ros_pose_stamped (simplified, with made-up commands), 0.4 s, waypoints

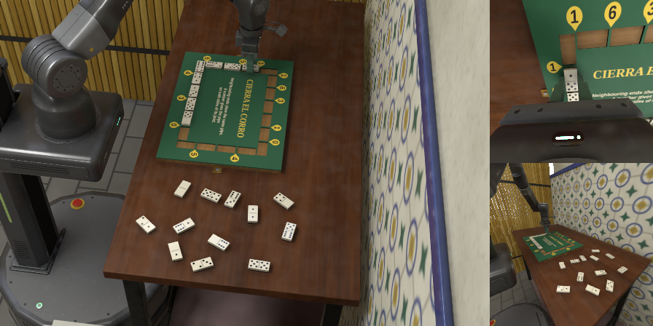R 486 386 34, 0 0 -100, 1 -100 0, 23. Base. Camera 659 -1175 1373, -8 66 -75, 99 13 1
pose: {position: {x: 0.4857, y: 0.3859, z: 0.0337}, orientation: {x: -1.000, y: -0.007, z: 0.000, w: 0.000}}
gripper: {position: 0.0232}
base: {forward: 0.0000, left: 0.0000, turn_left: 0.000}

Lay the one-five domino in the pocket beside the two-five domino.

pose: {position: {x: 0.4858, y: 0.3859, z: 0.0297}, orientation: {x: -1.000, y: -0.007, z: 0.000, w: 0.001}}
gripper: {position: 0.0382}
